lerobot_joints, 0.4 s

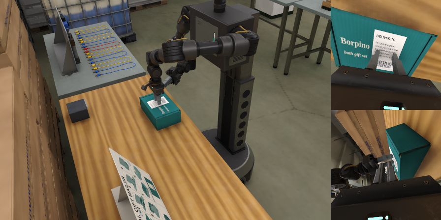R joints 5 37 -90 134 67 -15 -91, 360 -115 127, 91 40 -13, -14 0 -99, 9. L joints 97 -8 -120 92 -59 6 8, 458 -25 96, 0 0 -100, -3 -100 0, 35. Torso joints 781. Base. Camera 1002 1252 1117, -33 -71 -62, -88 47 -7
{"right_j1.pos": 5.4, "right_j2.pos": 36.9, "right_j3.pos": -90.0, "right_j4.pos": 133.8, "right_j5.pos": 67.1, "right_j6.pos": -15.0, "right_j7.pos": -91.0, "right_grip.pos": 8, "left_j1.pos": 97.4, "left_j2.pos": -8.1, "left_j3.pos": -120.2, "left_j4.pos": 91.9, "left_j5.pos": -58.6, "left_j6.pos": 6.1, "left_j7.pos": 7.9, "left_grip.pos": 32, "t1.pos": 781.0, "forward.pos": 0.0, "left.pos": 0.0, "turn_left.pos": 0.0}

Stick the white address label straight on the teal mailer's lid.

{"right_j1.pos": 5.3, "right_j2.pos": 37.1, "right_j3.pos": -90.0, "right_j4.pos": 133.9, "right_j5.pos": 67.1, "right_j6.pos": -14.7, "right_j7.pos": -90.9, "right_grip.pos": 8, "left_j1.pos": 98.7, "left_j2.pos": -7.7, "left_j3.pos": -118.2, "left_j4.pos": 97.0, "left_j5.pos": -60.0, "left_j6.pos": 5.0, "left_j7.pos": 11.9, "left_grip.pos": 33, "t1.pos": 780.7, "forward.pos": 0.1, "left.pos": 0.0, "turn_left.pos": 0.0}
